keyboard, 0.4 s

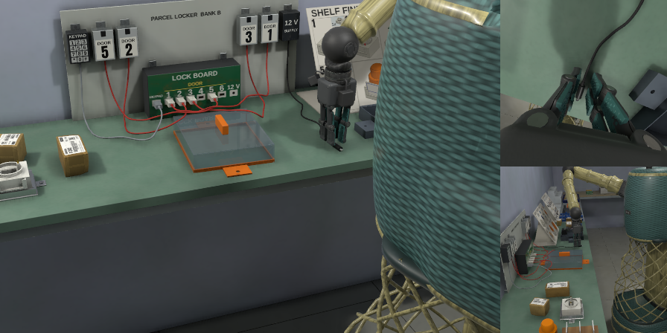R 214 747 1605, -1 100 0, 88 1 47, 20. Camera 780, 0 46 89, 100 -1 0

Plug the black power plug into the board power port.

> f15
